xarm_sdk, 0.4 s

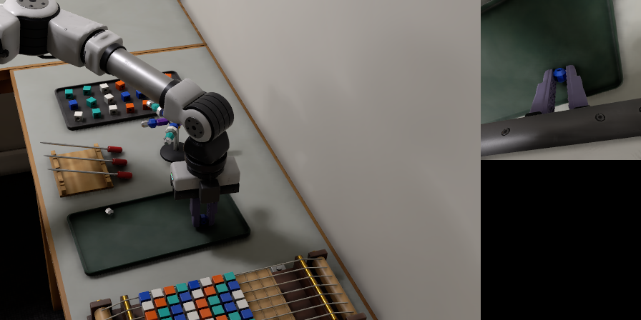R 748 -163 22, 1 0 -100, 96 -27 1, 16. Base. Camera 280 -969 930, 43 64 -64, 86 -50 7
arm.set_servo_cartesian([748.3, -163.0, 22.3, 179.7, -0.2, 74.1])
arm.set_gripper_position(121)
base.move(0.0, 0.0, 0.0)

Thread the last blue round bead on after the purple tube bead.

arm.set_servo_cartesian([773.2, -131.4, 67.5, 179.8, 0.2, 83.8])
arm.set_gripper_position(0)
base.move(-0.1, -0.1, 0.0)
